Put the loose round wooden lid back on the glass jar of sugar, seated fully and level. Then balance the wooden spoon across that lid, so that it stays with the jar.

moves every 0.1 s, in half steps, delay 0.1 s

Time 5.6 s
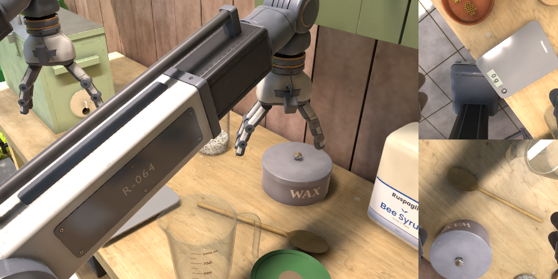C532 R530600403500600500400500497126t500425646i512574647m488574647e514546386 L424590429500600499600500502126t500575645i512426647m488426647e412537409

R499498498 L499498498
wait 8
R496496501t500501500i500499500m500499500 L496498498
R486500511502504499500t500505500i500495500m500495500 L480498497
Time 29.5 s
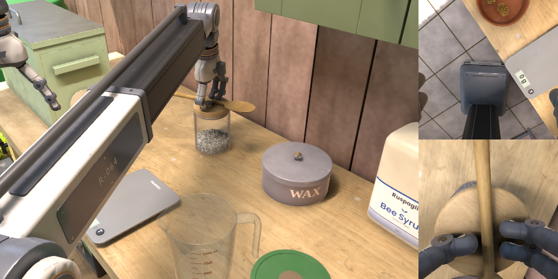C532 R500620486506599516549483586025t500479627i512521631m488521630e488563453 L402590428500600499600500502126t500575645i512426647m488426647e393538407

Rt500490504
hold
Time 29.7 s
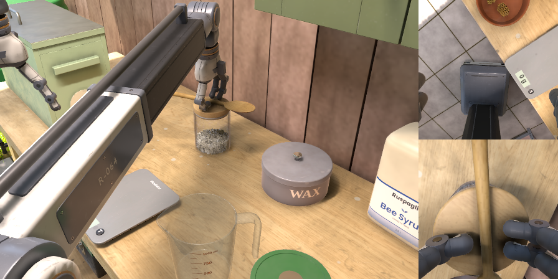C532 R500620486506599516549484586029t500476627i512522631m488522630e488562453 L402590428500600499600500502126t500575645i512426647m488426647e393538407

hold
Rt500493505
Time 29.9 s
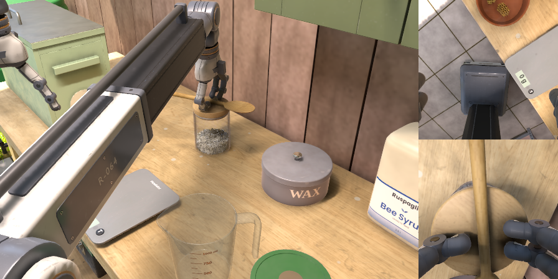C532 R500620486506599516549484586031t500475628i512522631m488522630e488562453 L402590428500600499600500502126t500575645i512426647m488426647e393538407

R498500497t500490505i500503500m500503501
R498486497t500490505
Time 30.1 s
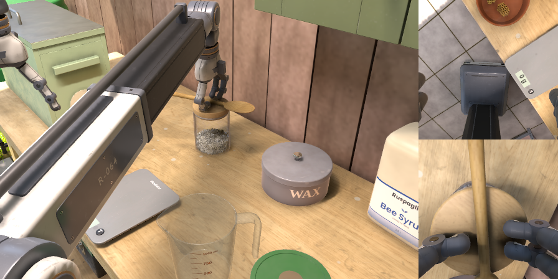C532 R500620486506599515549484586031t500474628i512522631m488522630e488562453 L402590428500600499600500502126t500575645i512426647m488426647e393538407

R498468497t500488504i500505500m500505500
R497444492t500487504i500512504m500511504
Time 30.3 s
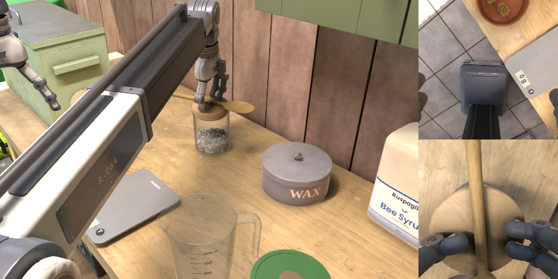C532 R499618486506599515549484586040t500467632i512524631m488525631e488560453 L402590429500600499600500502126t500575645i512426647m488426647e393538407

R495424484t500496502
R493412480t500501501
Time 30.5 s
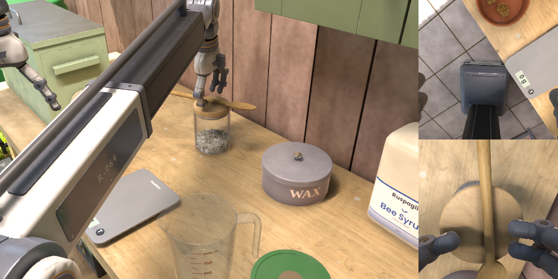C532 R499612485506599516549484586054t500460634i512531633m488531633e488553452 L402590429500600499600500502126t500575645i512426647m488426647e393538407

R492408479t500504500
R494422482i500501501
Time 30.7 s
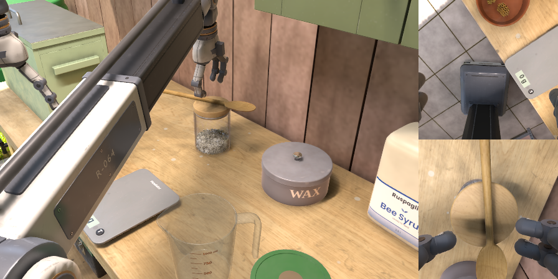C532 R498602483506599516548483586056t500462634i512535635m488534635e487545450 L402590428500600499600500502126t500575645i512426647m488426647e393538407

R496446488
R498472494
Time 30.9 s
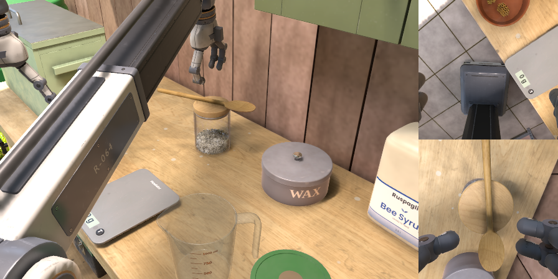C532 R498595481506599516548483586055t500463634i512536635m488535635e487540449 L402590428500600499600500502126t500575645i512426647m488426647e393538407

hold
hold
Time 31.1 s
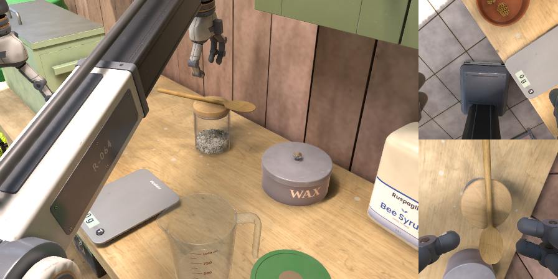C532 R498593481506599516548483586055t500463634i512536635m488535635e487540449 L402590428500600499600500502126t500575645i512426647m488426647e393538407

hold
hold
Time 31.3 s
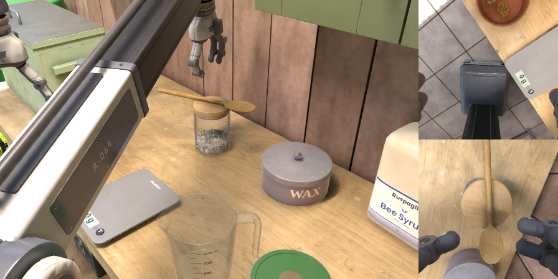C532 R498593481506599516548483586055t500464634i512536636m488535635e487539449 L402590429500600499600500502126t500575645i512426647m488426647e393538407

hold
hold
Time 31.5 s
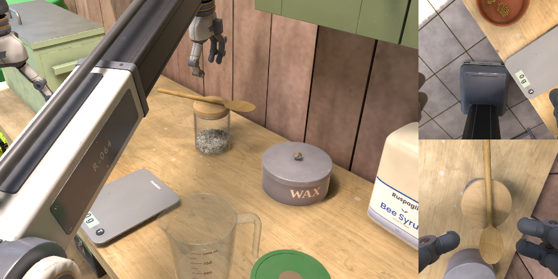C532 R498593481506599516548483586055t500464634i512536636m488535635e487539449 L402590429500600499600500502126t500575645i512426647m488426647e393538407

hold
hold
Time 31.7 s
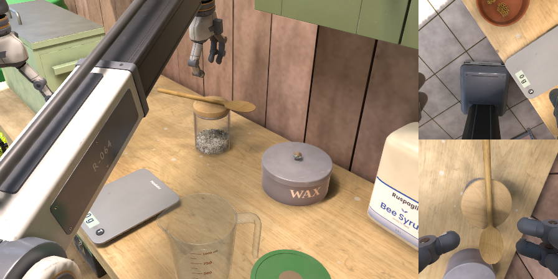C532 R498593481506599516548483586055t500464634i512536636m488535635e487540449 L402590429500600499600500502126t500575645i512426647m488426647e393538407

hold
hold
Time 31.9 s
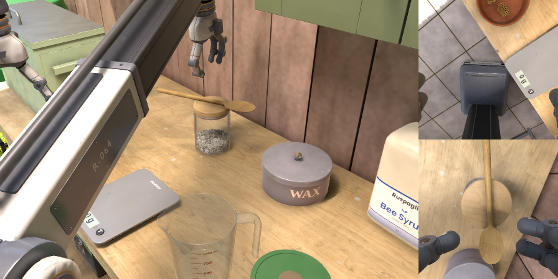C532 R498593481506599516548483586055t500463634i512536636m488535635e487540449 L402590429500600499600500502126t500575645i512426647m488426647e393538407

done
